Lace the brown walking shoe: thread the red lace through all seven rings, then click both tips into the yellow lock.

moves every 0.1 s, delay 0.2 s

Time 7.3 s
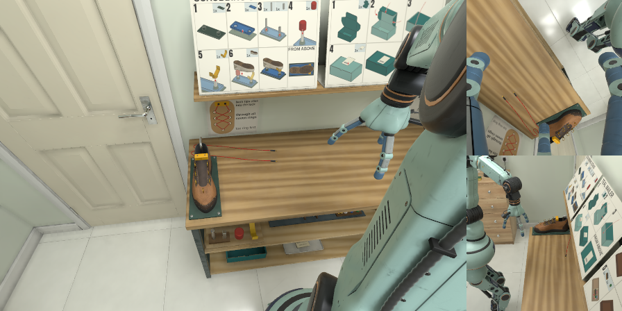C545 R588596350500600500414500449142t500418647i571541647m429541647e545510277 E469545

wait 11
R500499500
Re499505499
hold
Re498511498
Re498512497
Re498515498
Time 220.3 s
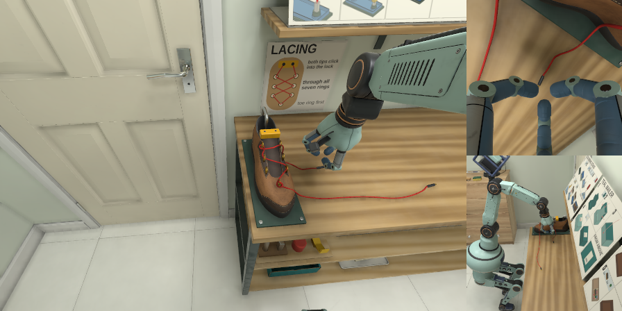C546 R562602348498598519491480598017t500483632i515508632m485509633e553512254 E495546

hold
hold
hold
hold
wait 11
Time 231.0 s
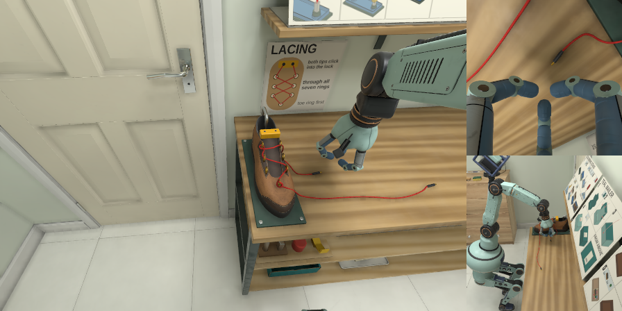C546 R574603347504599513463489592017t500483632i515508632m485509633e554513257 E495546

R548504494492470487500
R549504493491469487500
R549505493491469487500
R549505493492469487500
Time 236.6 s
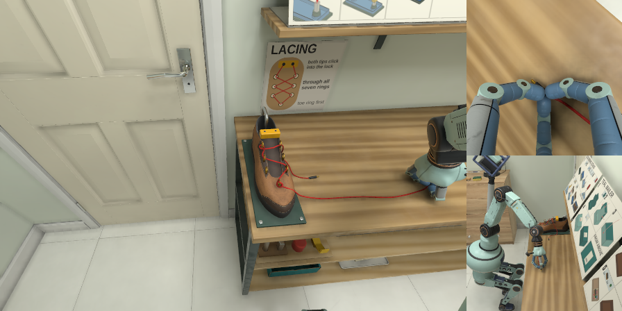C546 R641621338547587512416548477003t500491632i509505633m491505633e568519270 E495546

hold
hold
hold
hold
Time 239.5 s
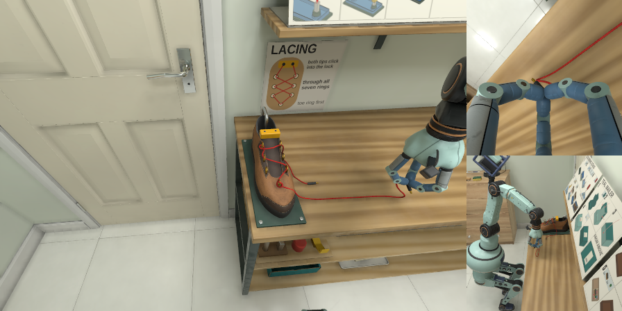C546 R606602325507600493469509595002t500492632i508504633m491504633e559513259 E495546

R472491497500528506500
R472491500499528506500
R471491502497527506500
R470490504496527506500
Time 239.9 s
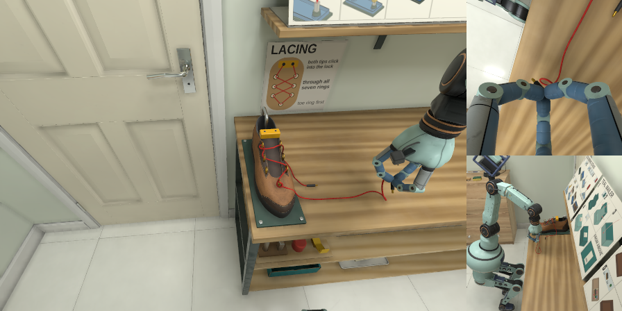C546 R593598324496600495510506599002t500492632i508504633m491504633e556512253 E495546

R469491504496527506500
R469491504496527506500
R470491504496527506500
R470491505496526506500
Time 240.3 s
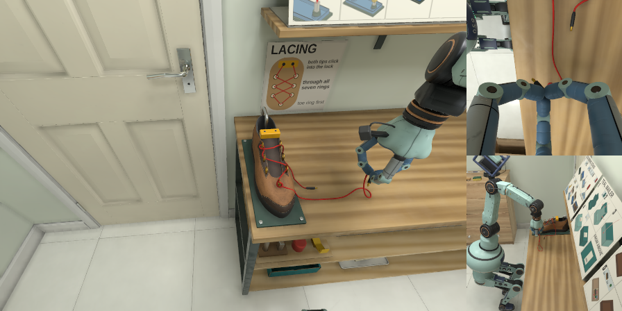C546 R580594325486599493548513587002t500492632i508504633m491504633e555511252 E495546

R469490504496527507500
R469490504496527507500
R469492504496527506500
R467495504496527507500
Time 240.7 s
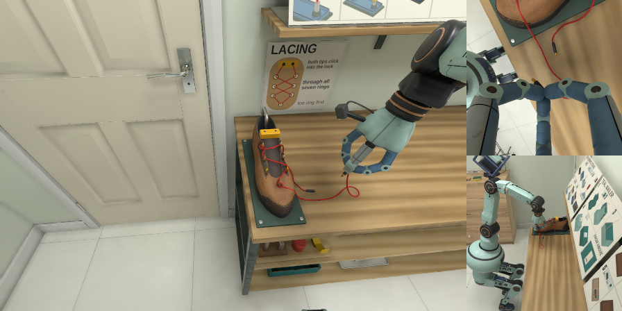C546 R566590327475597495576523560002t500492632i508504633m491504633e553510250 E495546

R466498504497527508500
R466503504498525509500
R466508503500523509500
R466511503501521510500
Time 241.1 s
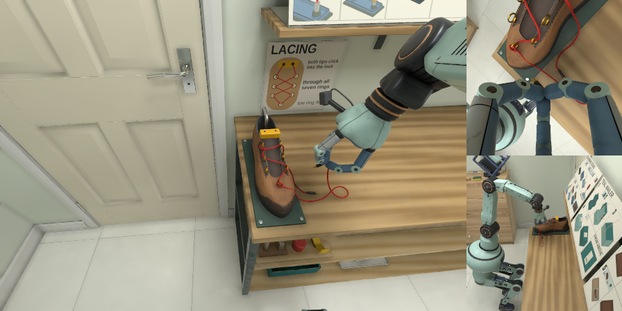C546 R551588329464593502591534525002t500492632i508504633m491504633e552509246 E495546

R467513503501520509500
R473512503501517508500
R479508501501512506500
R489504500501507503500
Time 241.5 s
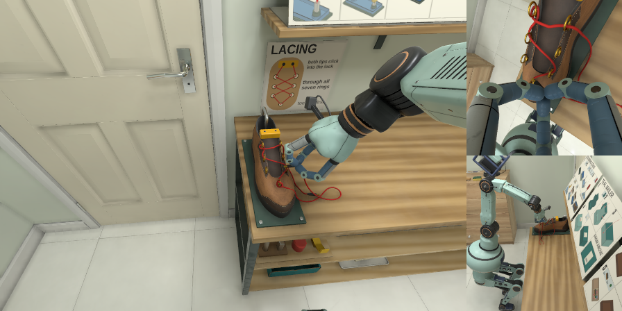C546 R536593331455588515589546496002t500492632i508504633m491504633e551508240 E495546

hold
hold
hold
hold
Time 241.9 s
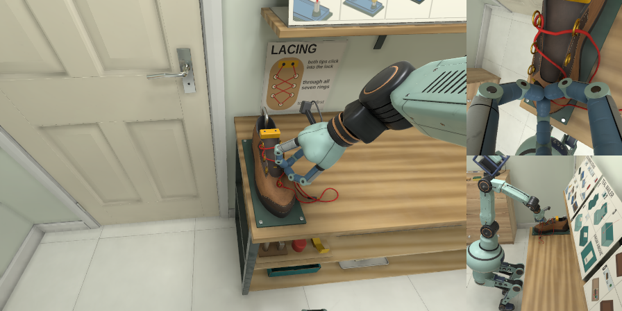C546 R532594331453586520586549489002t500492632i508504633m491504633e551508238 E495546

hold
hold
hold
hold
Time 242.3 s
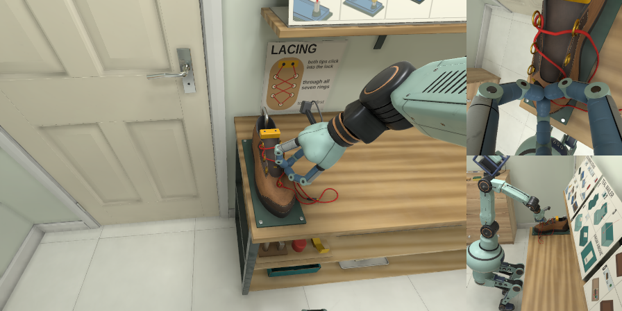C546 R532594331453586520586549489002t500492632i508504633m491504633e551508238 E495546

hold
hold
hold
hold
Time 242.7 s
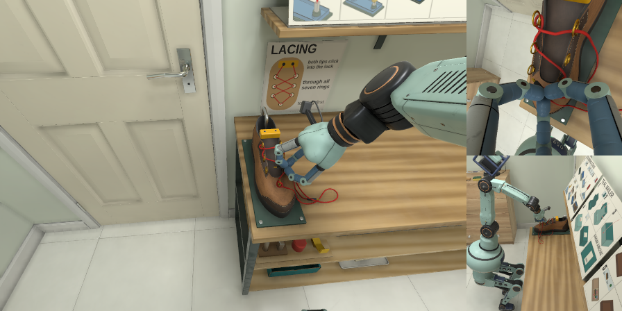C546 R532594331453586520586549489002t500492632i508504633m491504633e551508238 E495546

hold
hold
hold
hold
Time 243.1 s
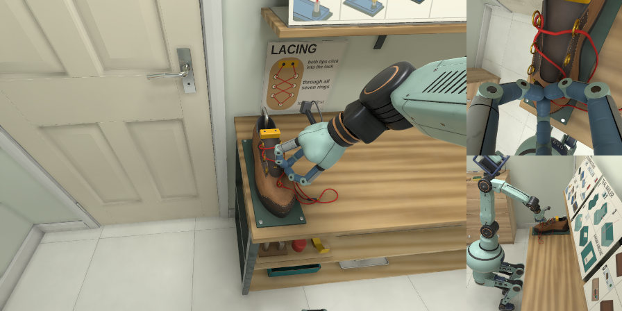C546 R532594331453586520586549489002t500492632i508504633m491504633e551508238 E495546

hold
R497503501499500496500
R494506503498500492500
R491507504498500490500
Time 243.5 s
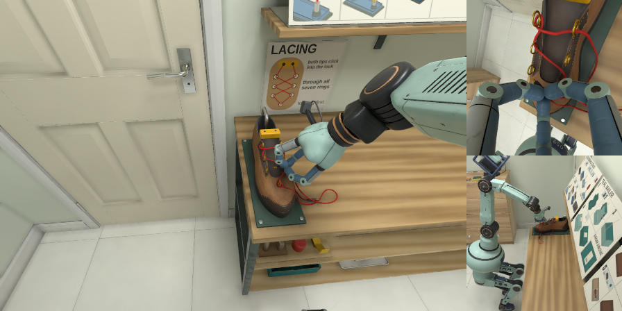C546 R532594331454587520587549489002t500492632i508504633m491504633e551508238 E495546

R490506504498500491500
R491504503499500495500
R492504502
R492504502
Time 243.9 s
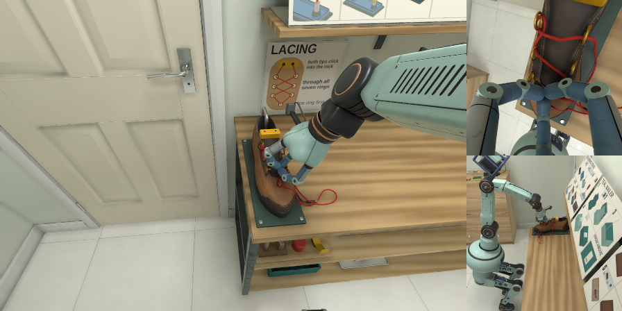C546 R528597333466592517592537488002t500492632i508504633m491504633e553508240 E495546

R492503502501500501500
R492501501502500505500
R493499501502500509500
R495499501502499511500
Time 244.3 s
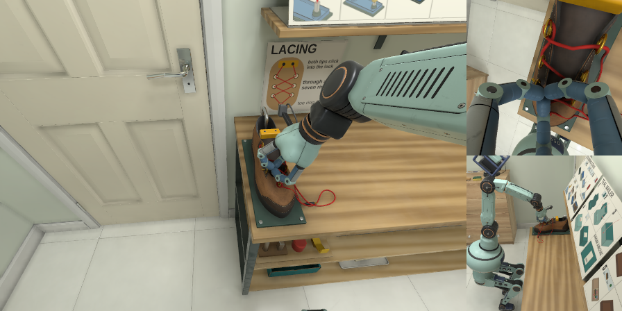C546 R525598334465592518592537488002t500492632i508504633m491504633e553509241 E495546

R496500501502499511500t500501499
R498500500502499507500
Rt500501499
hold
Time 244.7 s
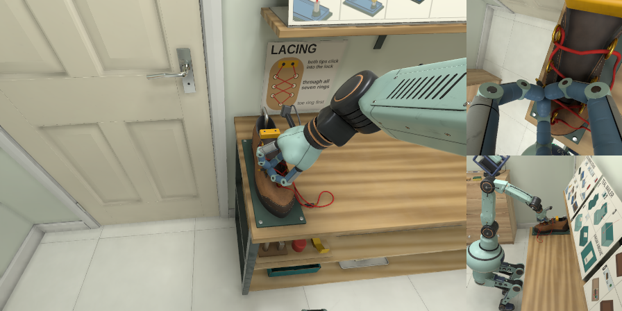C546 R522598334452585520586551490002t500492632i509504633m492504633e552509241 E495546

hold
R500500500
hold
hold
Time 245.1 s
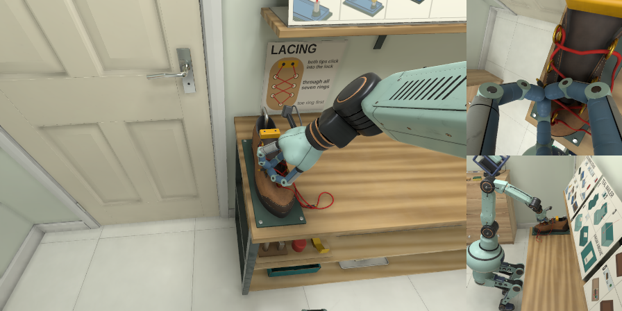C546 R523598334451585520585552491002t500492631i509504633m492504633e552509241 E495546

hold
hold
hold
hold
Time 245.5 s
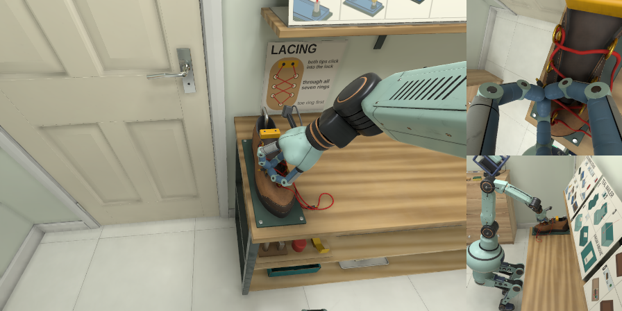C546 R523598334451585520585552491002t500492631i509504633m492504633e552509241 E495546

hold
hold
hold
hold
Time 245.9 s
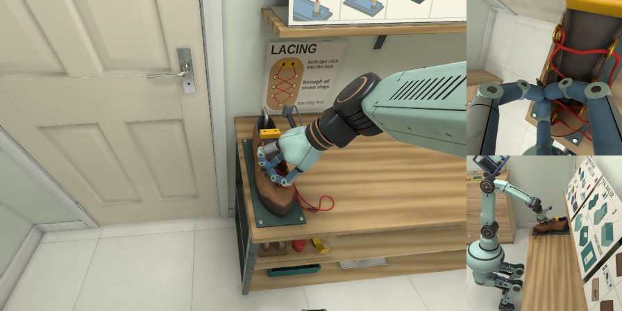C546 R523598334451585520585552491002t500492631i509504633m492504633e552509241 E495546

R499500500500495502500
R499499501501490504500
R499499501501487505500
R499499501501488504500
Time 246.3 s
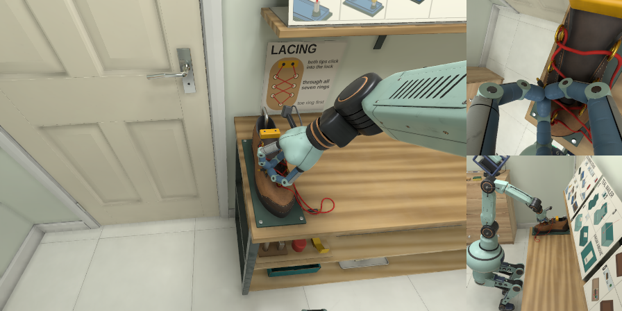C546 R522598334448584518584553495002t500492631i509504633m492504633e552509242 E495546

R498500501500493503500
R499500500
hold
hold
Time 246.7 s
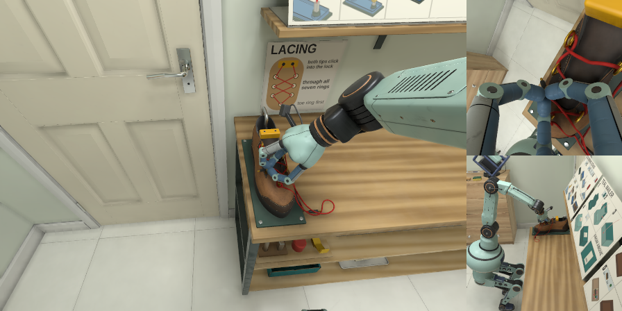C546 R522598334442581511581558507002t500492631i508505633m491505633e552510248 E495546

hold
hold
hold
hold
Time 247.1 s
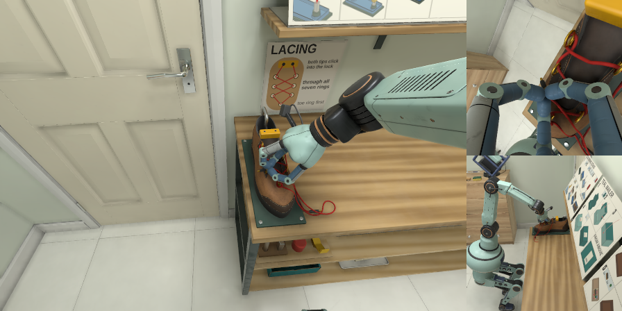C546 R522598334442581511581558507002t500492631i508505633m491505633e552510248 E495546

R500500500
hold
hold
hold
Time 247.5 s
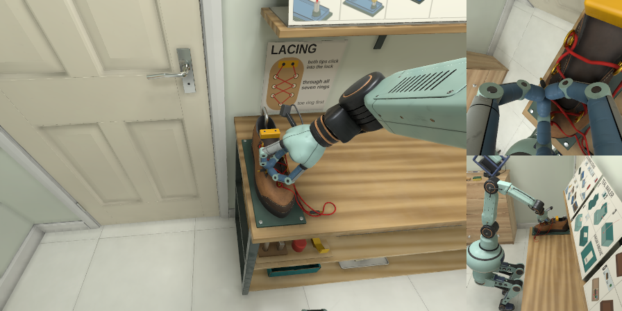C546 R522598334442581511581558507002t500492631i508504633m491504633e553510248 E495546

R500500500
hold
hold
hold
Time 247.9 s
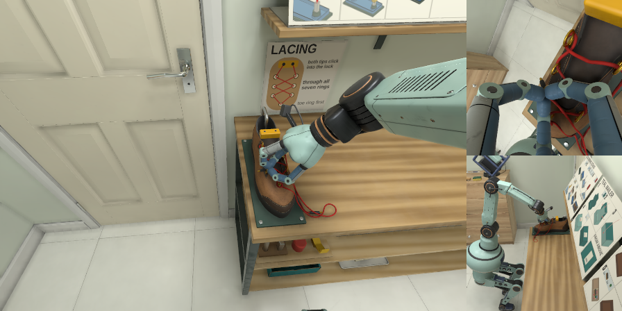C546 R522598334442581511581558507002t500492631i508504633m491504633e553510248 E495546

hold
Ri496498497m504498497
Rt500498500i498500498m502500498
Rt500497501i501501499m500501499
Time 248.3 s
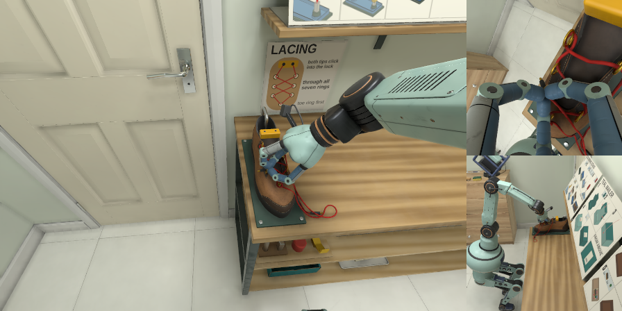C546 R522598334442581511581558507002t500492631i508504633m491504633e553510248 E495546

Rm499502499
Rt500498501i501501500
Rt500496501i503503500m496503500
Ri503502500
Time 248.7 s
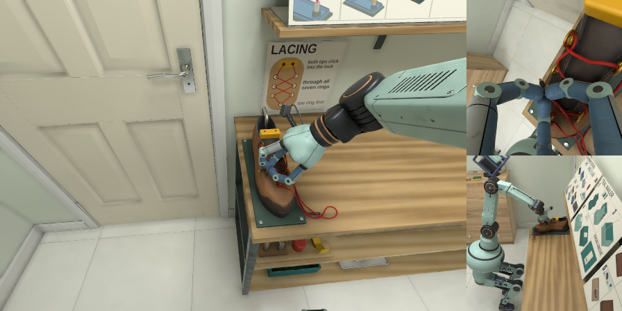C546 R522598334442581511581558507005t500490632i509505632m491505632e553510248 E495546

hold
Rm497502501
hold
Rm497503502
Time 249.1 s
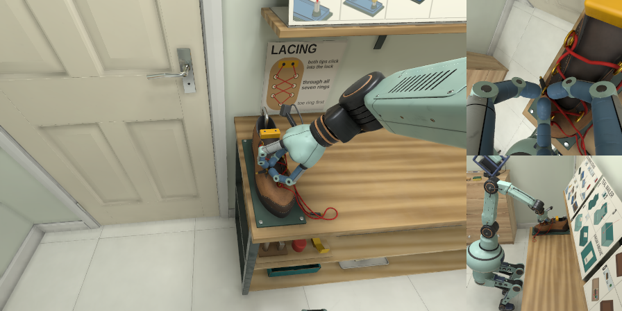C546 R522598334442581511581558507011t500486633i512506632m489506632e553510248 E495546

Ri501501501
Rm498503502
hold
hold
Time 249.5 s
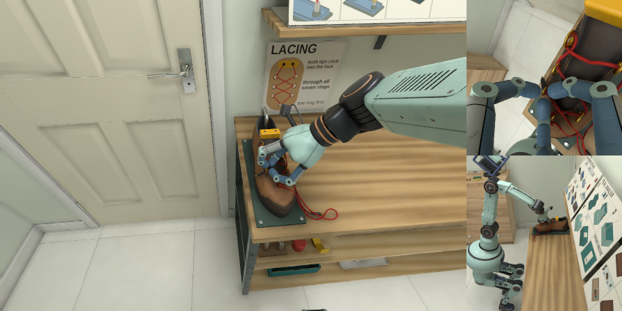C546 R522598334442581511581558507012t500486633i512507633m488506632e553510248 E495546

Ri500501500m498503502
hold
Rm498504502
hold
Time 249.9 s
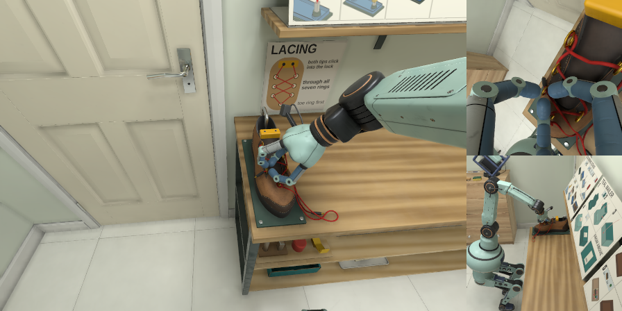C546 R522598334442581511581558507012t500486633i512507633m488506632e553510248 E495546

hold
hold
Rm499504502
R500499500500498498500t500499500i501501500m498505502
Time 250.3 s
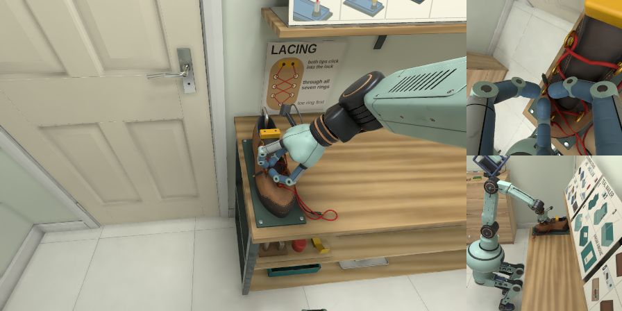C546 R522598334442581511581558507012t500486633i512507633m488506633e553510248 E495546

R497495500499492494500m498505501
R495492500497487489500
R494490500496483485500m500500499
R493490501495479482500t500499500m500498499
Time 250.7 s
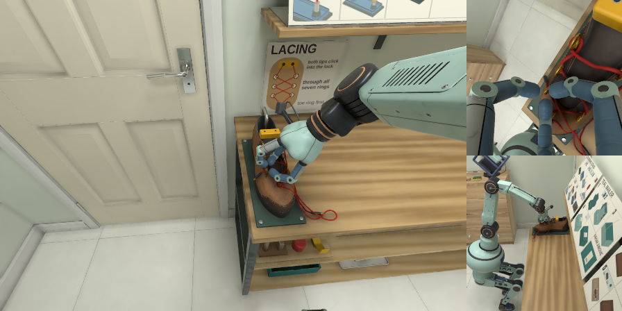C546 R522597334447584505584552513016t500485633i513508633m486510634e553510249 E495546

R492492501495477479500m500497499
R491496501494476478500
R490499501494475478500
R489501501494474478500
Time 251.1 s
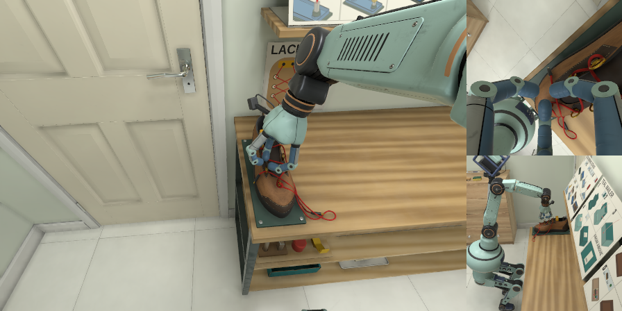C546 R519593333474596487588529537016t500484633i513508633m486509633e551513256 E495546

R489502500494474478500
R489502500494475477500
R490504500494475477500
R491506499494475478500
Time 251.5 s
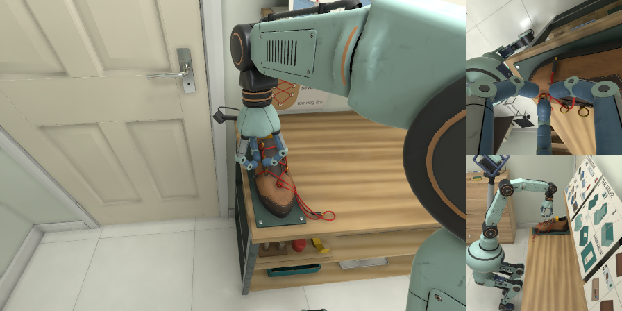C546 R516593333514596476573506568016t500484633i513508633m486508633e544518268 E495546

R492508498494475478500
R492510498494475477500
R493512498494475477500
R494514498494474477500
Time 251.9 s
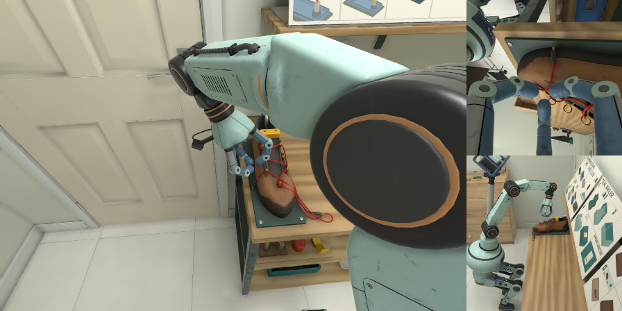C546 R513596333553582481543493590016t500484633i513508633m486508633e532525275 E495546

R495515498494474478500
R495513498495476479500
R496511498496481483500
R498508498497487488500
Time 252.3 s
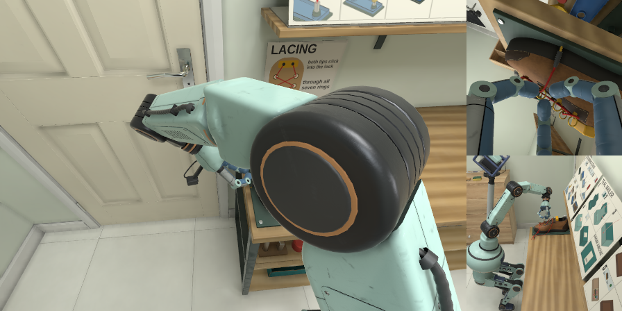C546 R511601332581558501503494600016t500484633i513508633m486508633e521530277 E495546

hold
R500501500500498499500
hold
hold
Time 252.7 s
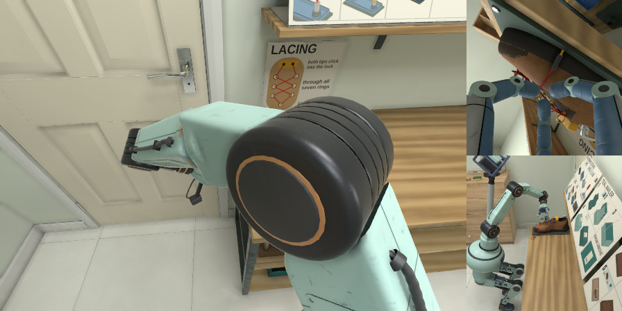C546 R511603332588546513486498599016t500484633i513508633m486508633e516532277 E495546

hold
hold
hold
hold
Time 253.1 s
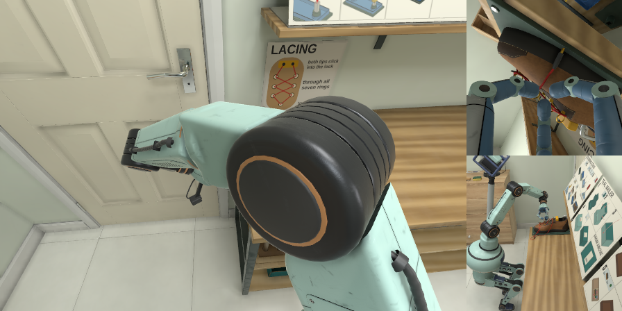C546 R511603332588546514486498599016t500484633i513508633m486508633e516532276 E495546

hold
hold
hold
hold
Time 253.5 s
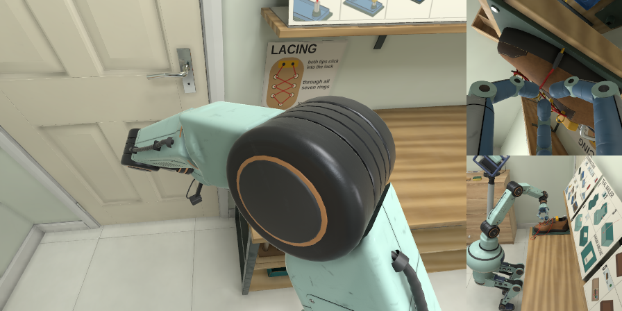C546 R511603332588546514486497599016t500484633i513508633m486508633e516532276 E495546

hold
hold
hold
hold
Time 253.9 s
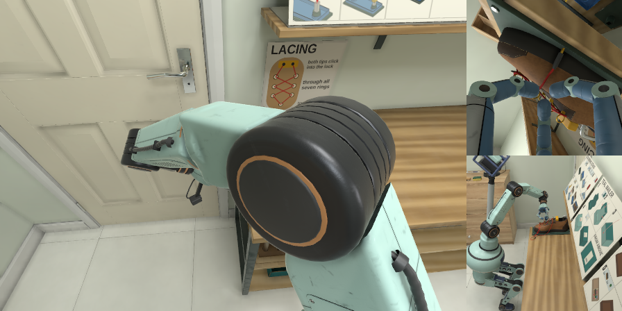C546 R511603332588546514486497599016t500484633i513508633m486508633e516532276 E495546

hold
hold
hold
hold
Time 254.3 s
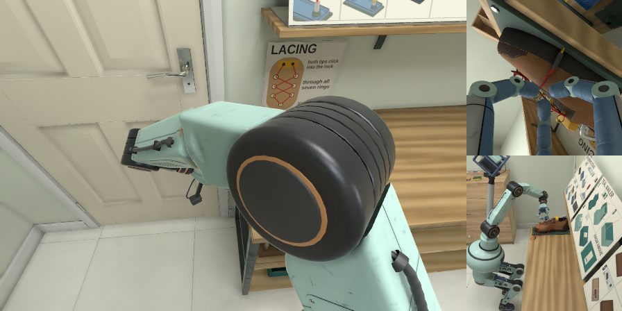C546 R511603332588546514486497599016t500484633i513508633m486508633e516532276 E495546

hold
hold
hold
hold
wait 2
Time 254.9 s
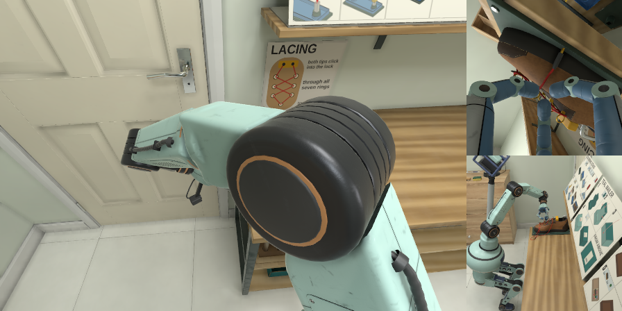C546 R511603332588546514486497599016t500484633i513508633m486508633e516532276 E495546

hold
hold
hold
hold
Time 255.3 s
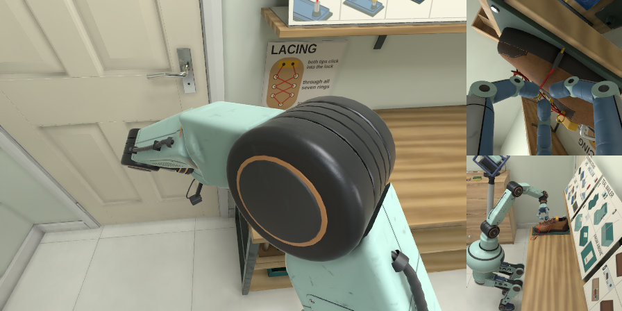C546 R511603332588546514486497599016t500484633i513508633m486508633e516532276 E495546

hold
hold
hold
hold
hold
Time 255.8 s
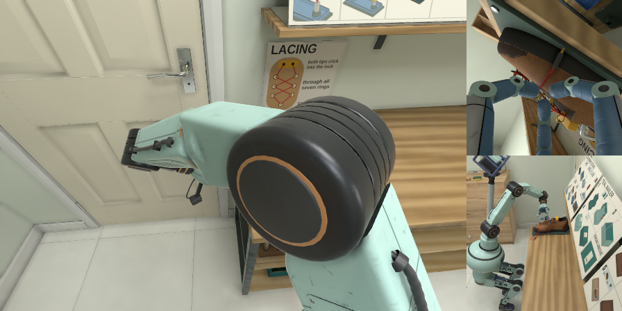C546 R511603332588546514486497599016t500484633i513508633m486508633e516532276 E495546

R506504502501501500500
R513508503502502500500
R514508503
R510506502
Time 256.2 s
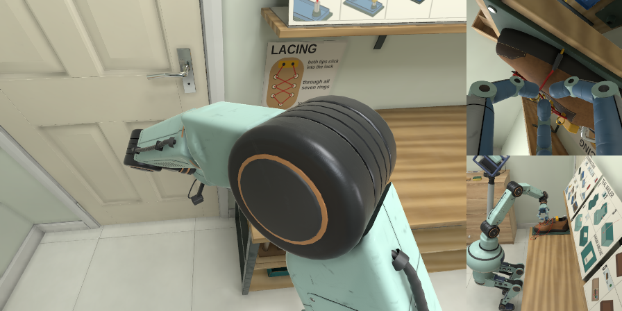C546 R512604333588546513487497599016t500484633i513508633m486508633e516532277 E495546

R505503501
hold
hold
hold
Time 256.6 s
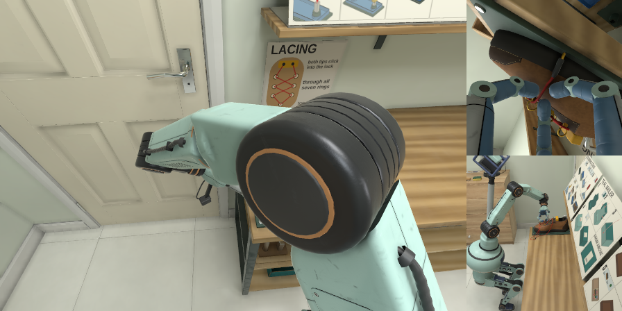C546 R516607334588546513488496599016t500484633i513508633m486508633e518532277 E495546

hold
hold
R501501500
R503502500
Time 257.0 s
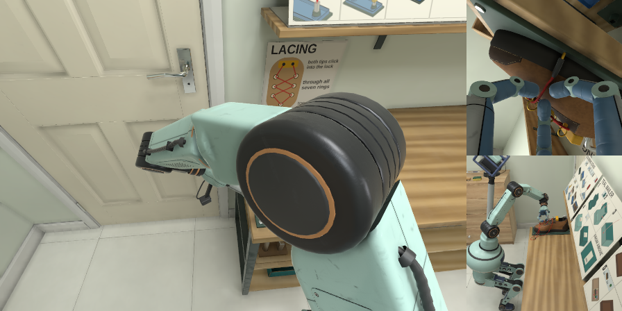C546 R516606334588546513488496599016t500484633i513508633m486508633e518532277 E495546

R504502501
R504502501
R503502501
R500500500
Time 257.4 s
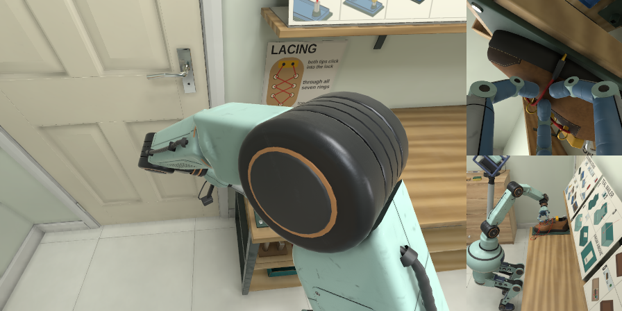C546 R517607334588546513488496599016t500484633i513508633m486508633e518532278 E495546

hold
hold
hold
hold
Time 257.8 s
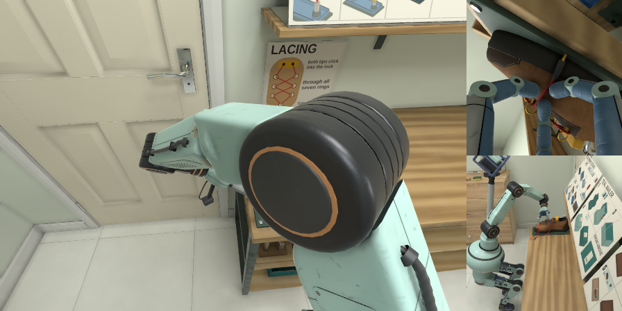C546 R517607334588546513488496599015t500484633i513508633m486508632e519532278 E495546

hold
hold
hold
Rt500505500i496497500m504498501
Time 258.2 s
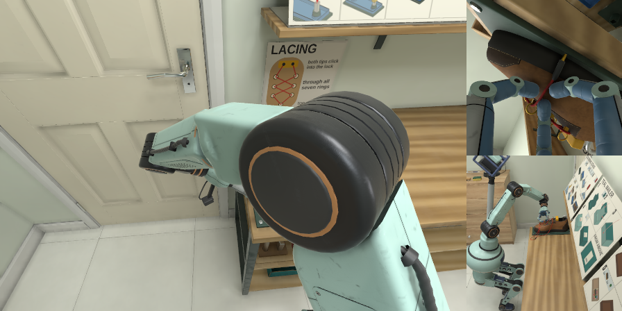C546 R517607334588546513488496599015t500484633i513508633m486508632e519532278 E495546

hold
Rt500505500i495497500m504498500
Rt500499500i495497500m505497500
Rt500498500i495497500m505497500
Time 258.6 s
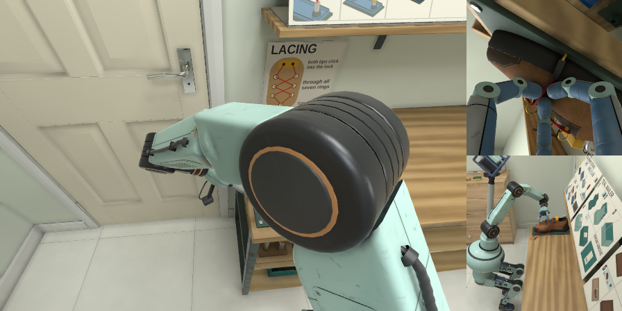C546 R517607334588546513488496599008t500488633i510506633m489506633e519532278 E495546

Ri495497499
Ri495497499m504498500
Ri494497499m505498500
R501501500m505498500
